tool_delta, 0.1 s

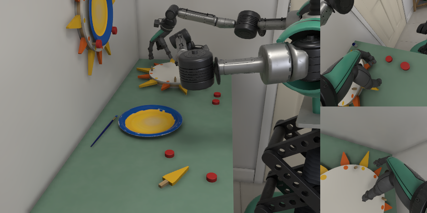R -11 521 1526, 17 98 -12, -79 21 58, 96, tips 16 -12 123, 24 106 124, 6 106 126, -10 40 66, -22 39 60. L 153 528 1249, 2 100 3, -71 3 -71, 51, tips 16 -14 124, 24 -80 125, 7 -79 125, -10 -41 65, -22 -40 58. Base. Camera 603, -1 46 89, 100 3 0

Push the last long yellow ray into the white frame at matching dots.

R499500501500500500500t500500500i500500500m500500500r500500500l500500499 L530550500499501484499t500499500i500500500m500500500r500500501l500500501 B500500500
